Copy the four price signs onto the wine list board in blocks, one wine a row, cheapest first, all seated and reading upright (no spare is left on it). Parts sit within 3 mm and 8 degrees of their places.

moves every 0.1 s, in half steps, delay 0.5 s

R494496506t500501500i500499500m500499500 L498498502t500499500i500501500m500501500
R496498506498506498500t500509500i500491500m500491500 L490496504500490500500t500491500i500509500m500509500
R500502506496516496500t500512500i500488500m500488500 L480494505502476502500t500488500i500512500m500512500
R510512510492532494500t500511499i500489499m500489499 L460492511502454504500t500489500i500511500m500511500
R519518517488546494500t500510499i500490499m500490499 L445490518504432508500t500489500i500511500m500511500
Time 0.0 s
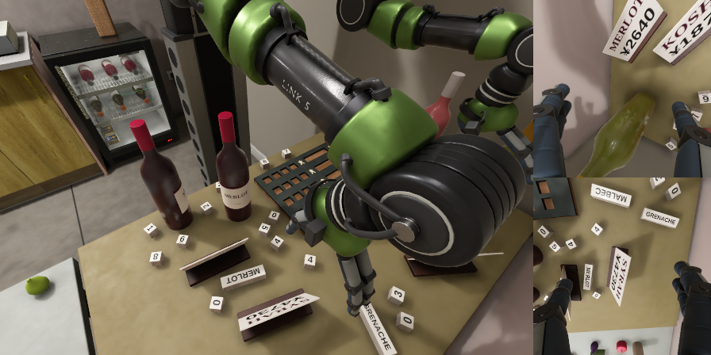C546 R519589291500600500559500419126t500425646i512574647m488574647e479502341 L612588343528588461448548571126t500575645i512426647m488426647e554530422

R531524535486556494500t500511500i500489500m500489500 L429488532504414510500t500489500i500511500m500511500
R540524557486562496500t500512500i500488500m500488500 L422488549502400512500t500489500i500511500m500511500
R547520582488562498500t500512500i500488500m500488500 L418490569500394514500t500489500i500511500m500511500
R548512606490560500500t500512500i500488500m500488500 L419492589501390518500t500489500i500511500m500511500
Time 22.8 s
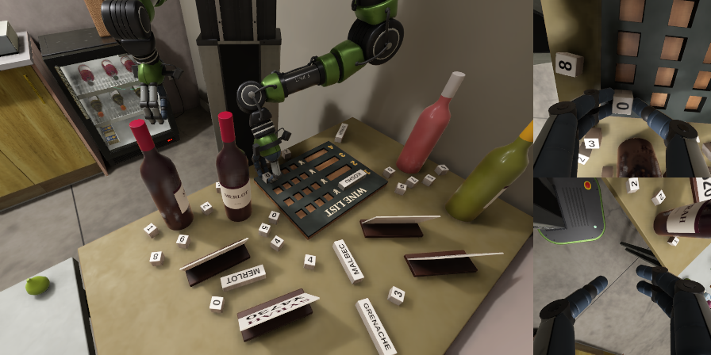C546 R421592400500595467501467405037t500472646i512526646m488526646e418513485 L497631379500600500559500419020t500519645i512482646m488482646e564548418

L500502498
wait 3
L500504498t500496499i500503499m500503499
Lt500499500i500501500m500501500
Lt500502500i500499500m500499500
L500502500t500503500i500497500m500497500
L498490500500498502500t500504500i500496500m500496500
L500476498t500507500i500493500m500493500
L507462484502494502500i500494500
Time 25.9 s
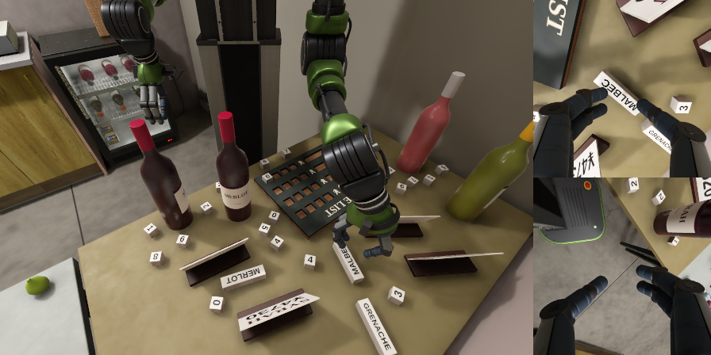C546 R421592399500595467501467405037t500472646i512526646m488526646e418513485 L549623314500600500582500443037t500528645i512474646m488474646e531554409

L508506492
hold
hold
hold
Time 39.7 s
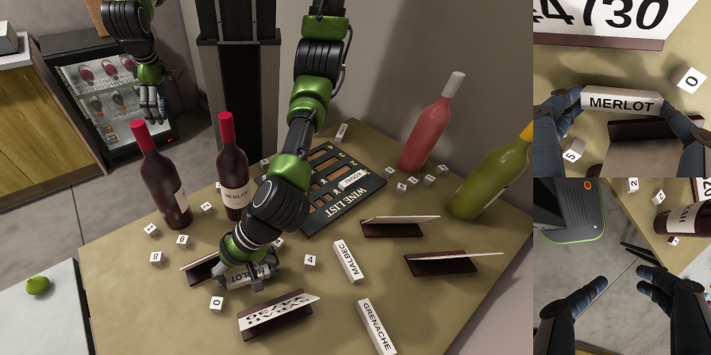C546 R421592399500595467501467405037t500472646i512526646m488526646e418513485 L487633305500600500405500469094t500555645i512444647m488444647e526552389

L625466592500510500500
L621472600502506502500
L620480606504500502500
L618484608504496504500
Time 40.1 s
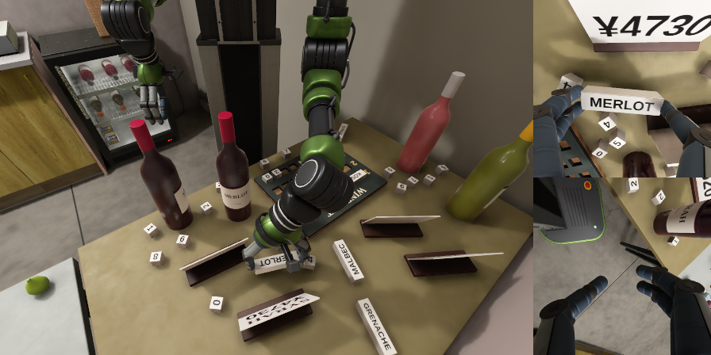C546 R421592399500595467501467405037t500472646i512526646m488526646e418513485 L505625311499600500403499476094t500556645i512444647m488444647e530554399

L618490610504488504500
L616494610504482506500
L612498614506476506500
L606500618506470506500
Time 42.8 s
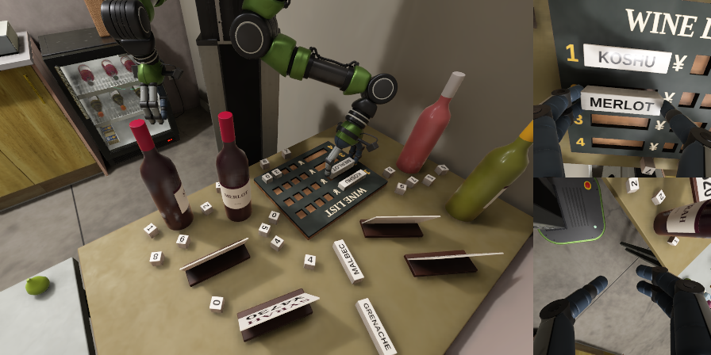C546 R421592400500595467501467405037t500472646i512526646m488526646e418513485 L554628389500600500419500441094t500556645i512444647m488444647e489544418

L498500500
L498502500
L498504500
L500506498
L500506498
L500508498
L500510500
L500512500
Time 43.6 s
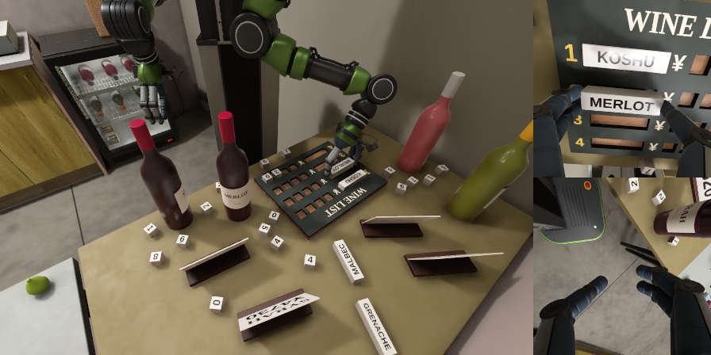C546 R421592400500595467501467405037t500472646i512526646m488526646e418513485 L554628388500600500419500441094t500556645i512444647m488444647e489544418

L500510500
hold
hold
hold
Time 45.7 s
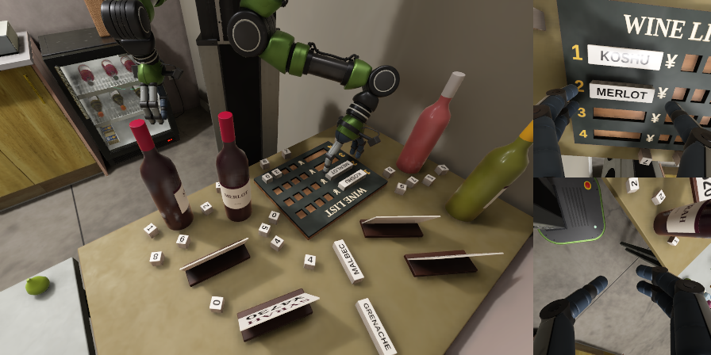C546 R421592400500595467501467405037t500472646i512526646m488526646e418513485 L554623388500600500419500441112t500565645i512436647m488436647e488543419

L544496436498522512500t500488500i500511500m500511500
L533490415498528512500t500488500i500511500m500511500
L515486399498530510500t500488500i500512500m500511500
L484480386500532506500t500488500i500512500m500512500
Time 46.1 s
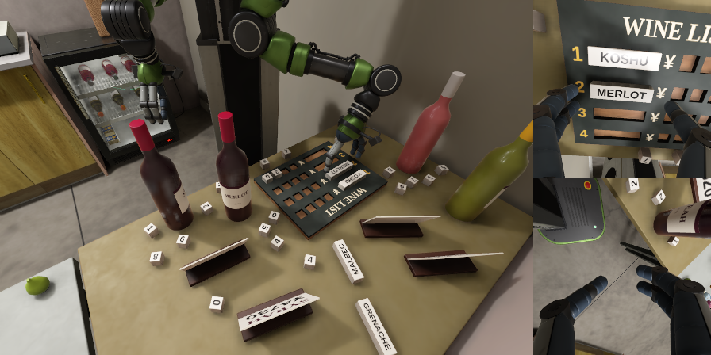C546 R421592400500594467501467406037t500472646i512526646m488526646e418513485 L555622387499600499419499442107t500562645i512438647m488438647e488543419

L458476377500530500500t500488500i500512500m500512500
L430474376500528496500t500488500i500512500m500512500
L410472377498526494500t500493500i500512500m500512500
L396474379496524494500t500495500i500505500m500505500
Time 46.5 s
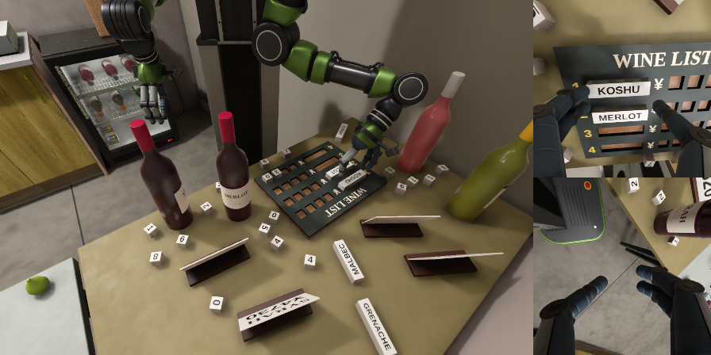C546 R421592400500595467501467405037t500472646i512526646m488526646e418513485 L561621376493600499412493454077t500546645i512453647m488453647e503549420

L390478384496522494500t500496500i500505500m500505500
L386484388496520494500t500496499i500502499m500503499
L384490390496518496500t500498500i500502500m500503500
L380498392496516498500
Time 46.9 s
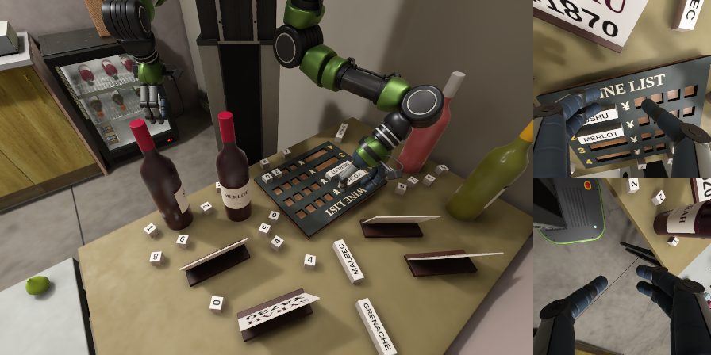C546 R421592400500595467501467405037t500472646i512526646m488526646e418513485 L554617355493600502405494471048t500532646i512467647m488467647e517552423

L380504392498514498500
L378510396498512498500
L376518398498510500500
L375526404498508500500
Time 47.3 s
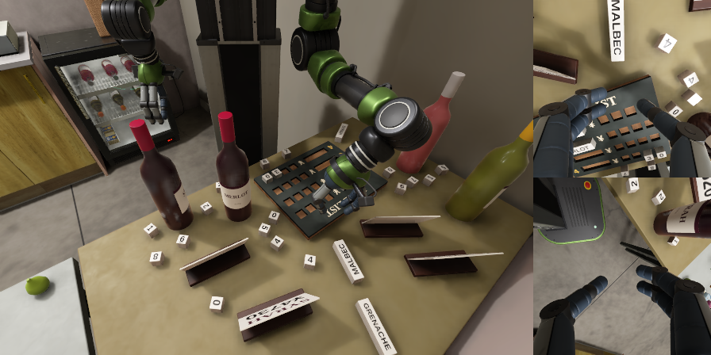C546 R421592400500595467501467405037t500472646i512526646m488526646e418513485 L535614334498600502401498484038t500527645i512473646m488473646e527553419

L375532408498508500500
L375540416498508500500
L379544424498508502500
L388546438498510502500
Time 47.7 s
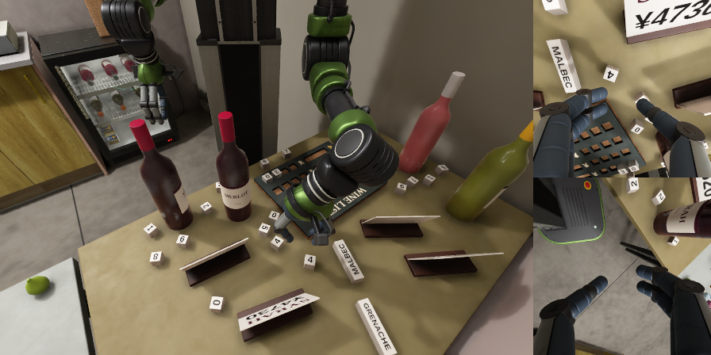C546 R421592399500595467501467405037t500472646i512526646m488526646e418513485 L514615315500600501400500493037t500527645i512473647m488474647e531554404

L402544449498512502500
L423538467496512502500
L445530482496508502500
L470516495498506500500
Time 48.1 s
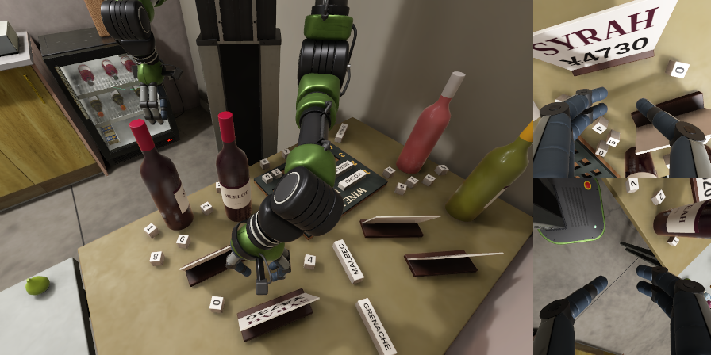C546 R421592399500595467501467405037t500472646i512526646m488526646e418513485 L491621299501600501400501498037t500527645i512473647m488474647e527551384

L488506500
hold
hold
hold
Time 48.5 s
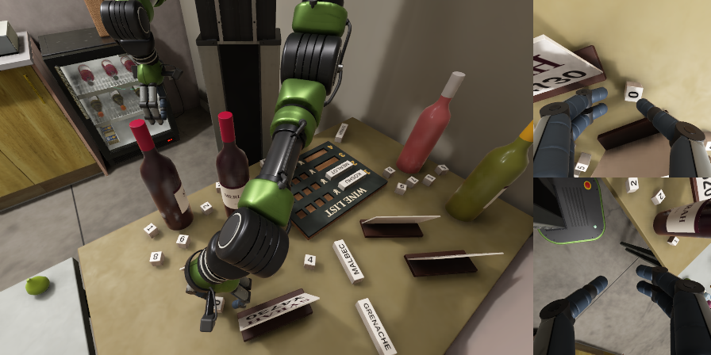C546 R421592399500595467501467405037t500472646i512526646m488526646e418513485 L474628290500600501400500505037t500527645i512473647m488474647e518544367

hold
hold
hold
hold
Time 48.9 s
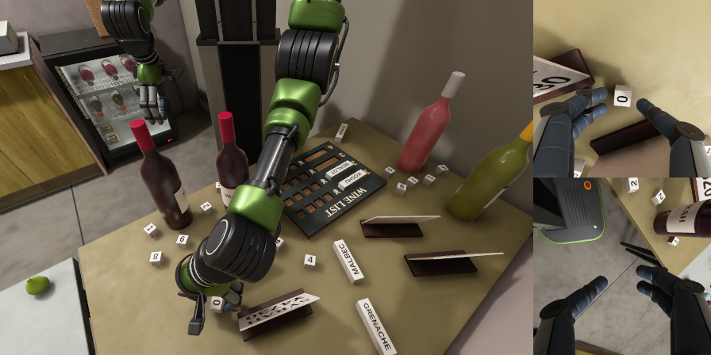C546 R421592399500595467501467405037t500472646i512526646m488526646e418513485 L471630290501600500400501507037t500527645i512473647m488474647e516542364

L500516504
L500530504500502502500
L500528504
hold
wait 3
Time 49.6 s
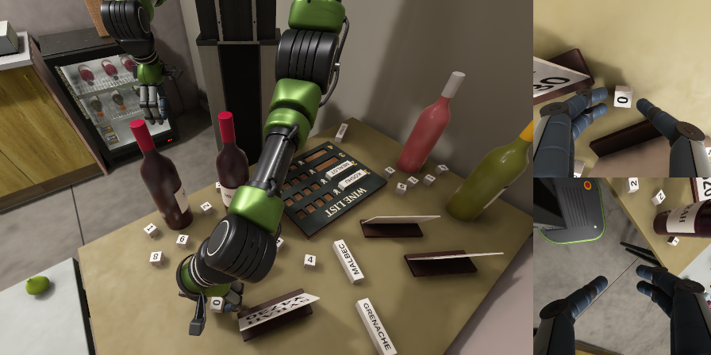C546 R421592399500595467501467405037t500472646i512526646m488526646e418513485 L472631290500600500400500507037t500527645i512473647m488474647e516542364

hold
L500502502t500492500i500509500m500509500
L500504502t500488500i500512500m500512500
Lt500498500i500502500m500502500
L502498502t500495499i500505499m500505499
L516486505498504500500t500492497i500506498m500507498
L532472511498510498500t500489496i500509497m500509497
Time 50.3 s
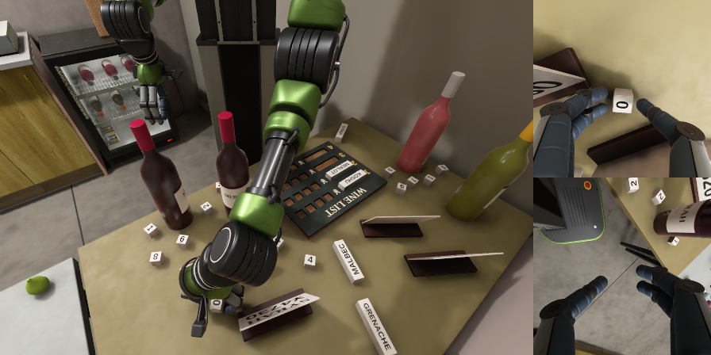C546 R421592399500595467501467405037t500472646i512526646m488526646e418513485 L471634290500600500400500508037t500527645i512473647m488474647e515541362

L559452522500518498500
L579436533500524500500t500491497m500508497
L598426551500532500500
L606424566500536500500
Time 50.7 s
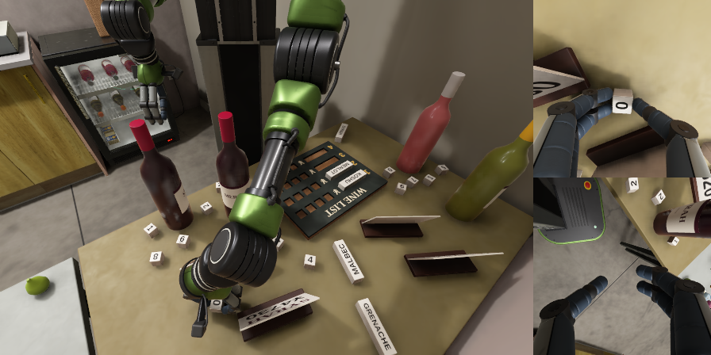C546 R421592399500595467501467405037t500472646i512526646m488526646e418513485 L471635290500600500400500508023t500521646i512480647m488480647e515540361

L607432584500540498500
L599446599500542498500
L584468615500544498500
L570490628500544498500
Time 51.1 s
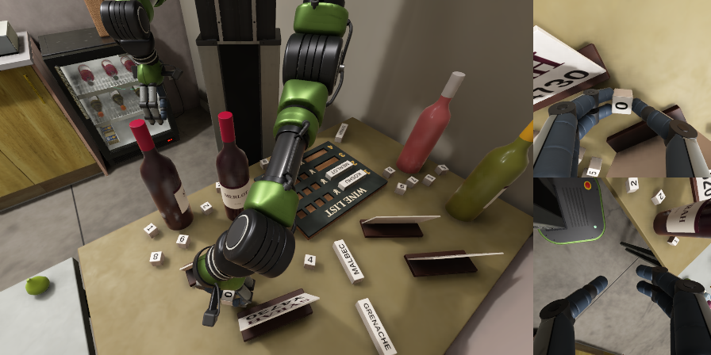C546 R421592399500595467501467405037t500472646i512526646m488526646e418513485 L480628293500600500401500517020t500518645i512482646m488482647e520545369

L555512636500542498500
L543528641500540498500
L531542639500538498500
L522548631502536498500
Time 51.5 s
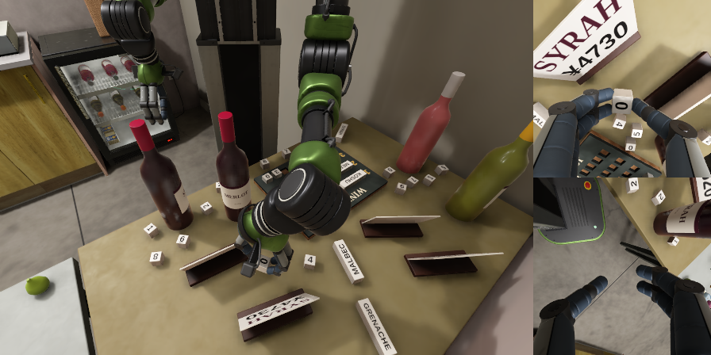C546 R421592399500595467501467405037t500472646i512526646m488526646e418514485 L498616307500600498408500539020t500518645i512482646m488482647e528551385

L516550618504532500500
L513546600504528500500
L511538576504522500500
L508526552504516500500
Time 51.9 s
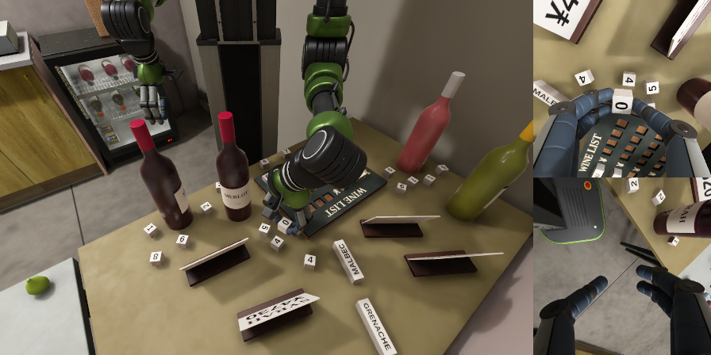C546 R421592399500595467501467405037t500472646i512526646m488526646e418514485 L509616330500600497421502561020t500518645i512482646m488482647e531554406

L505514528
L502506512502504500500
hold
hold
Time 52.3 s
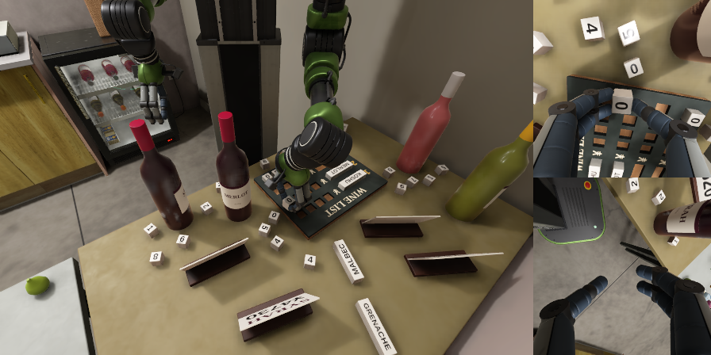C546 R421592400500595467501467405037t500472646i512526646m488526646e418514485 L512624351500600498435501576020t500518645i512482646m488482647e533553423

hold
L500500498
hold
hold
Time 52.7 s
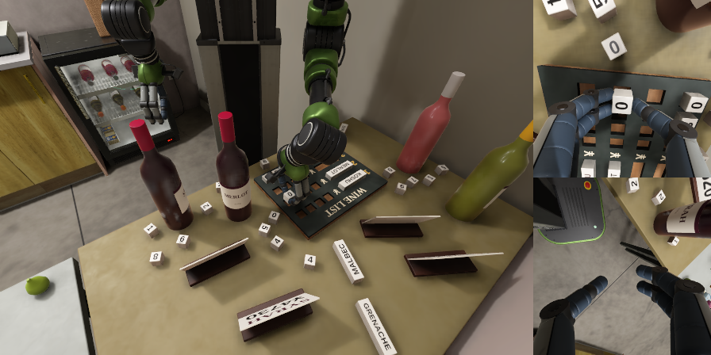C546 R421592400500595467501467405037t500472646i512526646m488526646e418513485 L513628358500600500441500581020t500518645i512482646m488482647e534552427

L502502496
L502506496
L502508496
L500508498
L500506500
L500508500
L500510500
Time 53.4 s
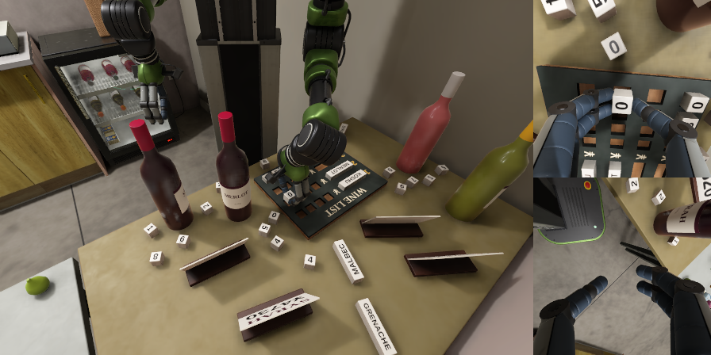C546 R421592400500595467501467405037t500472646i512526646m488526646e418513485 L513628358500600500441500581020t500518645i512482646m488482647e534552427

L500510500
hold
hold
hold
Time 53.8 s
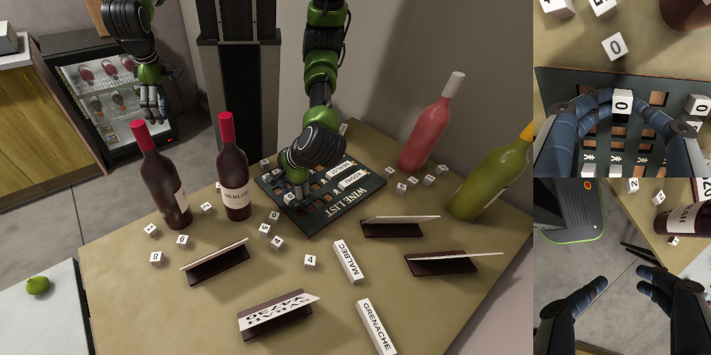C546 R421592400500595467501467405037t500472646i512526646m488526646e418513485 L513630358500600500441500581020t500518645i512482646m488482647e534552426

hold
hold
L500500498
hold
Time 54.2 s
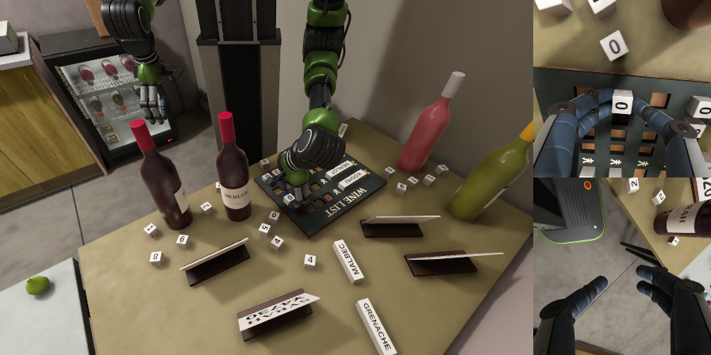C546 R421592400500595467501467405037t500472646i512526646m488526646e418513485 L513631358500600500441500581020t500519645i512482646m488482647e534552426

hold
L500502498t500496499i500504499m500504499
L500504500t500499500i500500501m500500501
Lt500501500i500498500m500498500
L500500500t500502500i500497500m500497500
L498488500496502498500t500503500i500496500m500495500
L498472496492504496500t500507500i500493500m500492500
L502458486486510494500m500494500
L509454474482516493500
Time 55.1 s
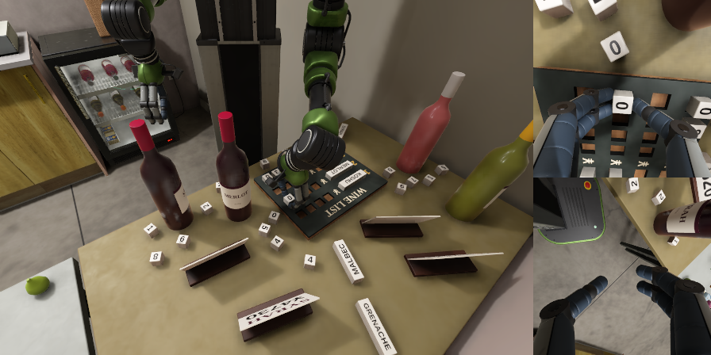C546 R421592400500595467501467405037t500472646i512526646m488526646e418513485 L513631358500600500441500581021t500520645i512481647m488482647e533553426

L518466451478528491500m500499500
L528484429476538489500
L539506403476552491500
L548522384480564493500
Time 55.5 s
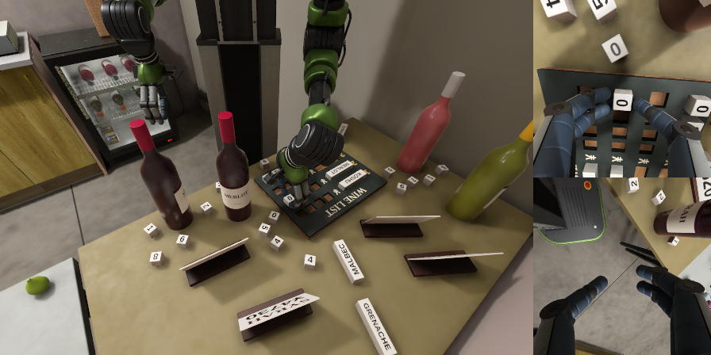C546 R421592399500595467501467405037t500472646i512526646m488526646e418514485 L513628357501600497443503582032t500525645i512476647m488476647e534552427

L558526370486578494500
L563524362494588496500
L567512358504596496500
L569500356512600494500
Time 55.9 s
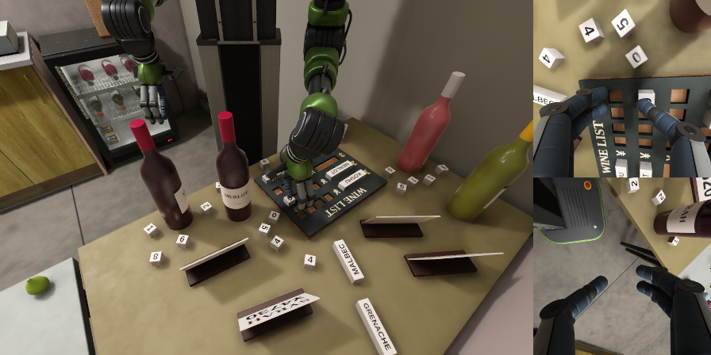C546 R421592400500594467501467406037t500472646i512526646m488526646e418513485 L517623348505598483459518589037t500527645i512473647m488474647e534552427

L571490360518602487500
L569486366519602483500
L566490378519598481500
L562496390515592481500
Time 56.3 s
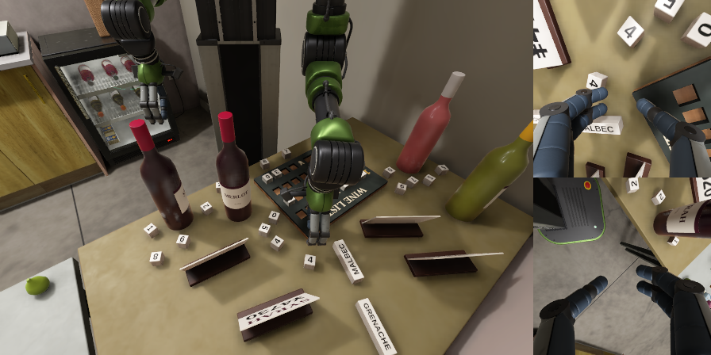C546 R421592400500595467501467405037t500472646i512526646m488526646e418513485 L527627325496597474505526597037t500527645i512473647m488474647e532554410

L555506408511582484500
L545514424508572486500
L532518445504554488500
L519518463500538492500
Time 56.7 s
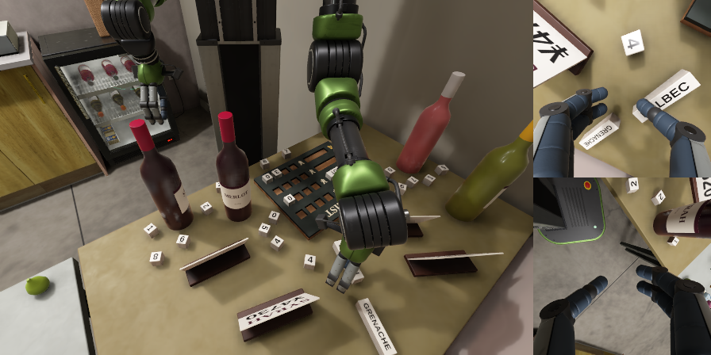C546 R421592399500595467501467405037t500472646i512526646m488526646e418513485 L539626300491599489562514577037t500527645i512473647m488474647e532550380

L507512482498520496500
hold
hold
L500500502
